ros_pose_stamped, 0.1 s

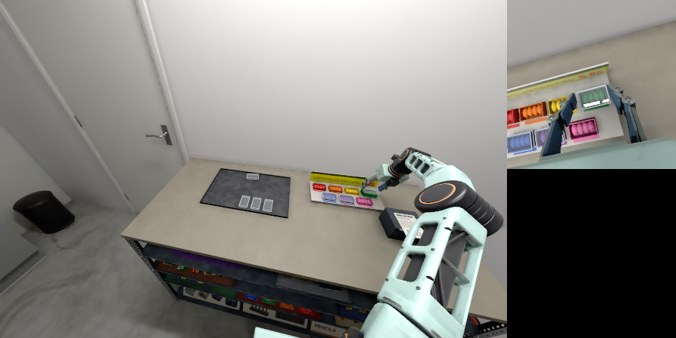R 750 -333 71, 44 0 -90, 0 -100 -1, 71. Base. Camera 5 151 665, 79 15 -60, 18 -98 0
pose: {position: {x: 0.7500, y: -0.3326, z: 0.0711}, orientation: {x: -0.975, y: 0.002, z: -0.224, w: 0.002}}
gripper: {position: 0.0715}
base: {forward: 0.0000, left: 0.0000, turn_left: 0.000}

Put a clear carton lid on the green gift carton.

pose: {position: {x: 0.7495, y: -0.3325, z: 0.0683}, orientation: {x: -0.975, y: 0.001, z: -0.224, w: 0.001}}
gripper: {position: 0.0690}
base: {forward: 0.0000, left: 0.0001, turn_left: 0.000}
